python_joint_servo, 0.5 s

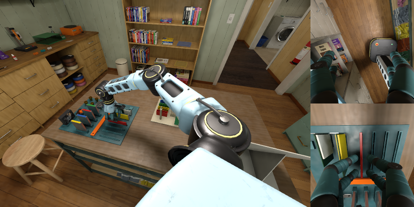R joints 87 37 -114 59 -78 67 89, 579 -308 79, -1 0 -100, -35 94 1, 16, tips 19 -16 131, 19 17 131, -19 16 131, -19 -16 131. L joints 99 104 -96 139 -89 93 -55, 300 358 231, 0 0 -100, 0 -100 0, 112, tips 19 66 131, 19 -66 131, -19 -66 131, -19 66 131. Torso joints 754. Base. Head -55 44. Camera 101 -66 658, 41 -59 -70, -82 -57 0
right.servo_j([1.510, 0.641, -1.989, 1.021, -1.358, 1.163, 1.560])
right.gripper.move(0.016)
right.move_thumb(0.019, -0.016, 0.131)
right.move_index(0.019, 0.017, 0.131)
right.move_middle(-0.019, 0.016, 0.131)
right.move_ring(-0.019, -0.016, 0.131)
left.servo_j([1.726, 1.817, -1.672, 2.428, -1.562, 1.628, -0.957])
left.gripper.move(0.112)
left.move_thumb(0.019, 0.066, 0.131)
left.move_index(0.019, -0.066, 0.131)
left.move_middle(-0.019, -0.066, 0.131)
left.move_ring(-0.019, 0.066, 0.131)
torso.move(0.754)
base.move(0.000, 0.000, 0.000)
head.move(-0.958, 0.769)

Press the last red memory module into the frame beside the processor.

right.servo_j([1.507, 0.643, -1.991, 1.024, -1.364, 1.152, 1.564])
right.move_index(0.019, 0.016, 0.131)
right.move_ring(-0.019, -0.015, 0.131)
left.servo_j([1.726, 1.815, -1.672, 2.427, -1.562, 1.628, -0.957])
